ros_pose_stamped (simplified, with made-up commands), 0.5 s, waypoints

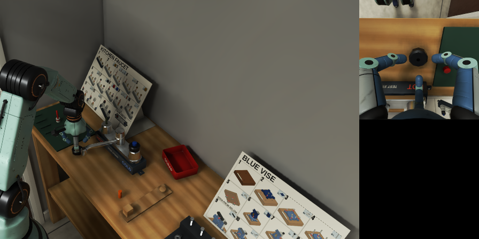R 341 195 46, 0 0 -100, 52 85 0, 57, tips 0 -37 138, 32 18 138, -31 18 138. Base. Camera -189 -810 1125, 59 50 -63, 71 -70 11
pose: {position: {x: 0.3406, y: 0.1949, z: 0.0456}, orientation: {x: 0.271, y: 0.963, z: 0.000, w: 0.001}}
gripper: {position: 0.0571}
thumb: {thumb_x: 0.0000, thumb_y: -0.0365, thumb_z: 0.1377}
index: {index_x: 0.0320, index_y: 0.0184, index_z: 0.1382}
middle: {middle_x: -0.0314, middle_y: 0.0181, middle_z: 0.1378}
base: {forward: 0.0000, left: 0.0000, turn_left: 0.000}

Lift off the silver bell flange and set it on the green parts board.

pose: {position: {x: 0.3863, y: 0.1900, z: 0.1489}, orientation: {x: 0.270, y: 0.963, z: 0.000, w: 0.000}}
gripper: {position: 0.0568}
thumb: {thumb_x: 0.0000, thumb_y: -0.0371, thumb_z: 0.1377}
index: {index_x: 0.0314, index_y: 0.0181, index_z: 0.1374}
middle: {middle_x: -0.0313, middle_y: 0.0179, middle_z: 0.1379}
base: {forward: -0.0002, left: 0.0001, turn_left: 0.000}
